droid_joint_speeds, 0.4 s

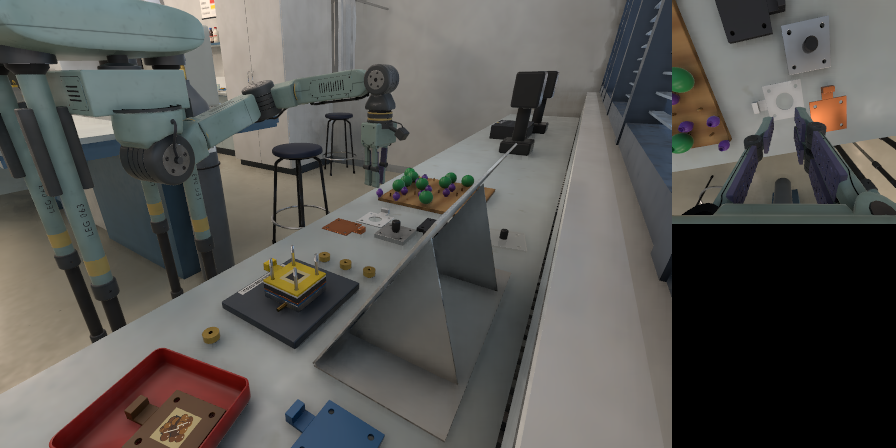R joints -100 104 81 94 74 97 16, 552 405 123, 0 -1 -100, -21 -98 1, 26. Torso joints 561. Base. Camera 953 -372 386, -52 75 -42, 82 57 -1

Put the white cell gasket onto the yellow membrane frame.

[0.07, -0.18, 0.27, -0.32, 0.21, -0.18, -0.12, 0.78, 0.001, 0.000, 0.000, 0.000]
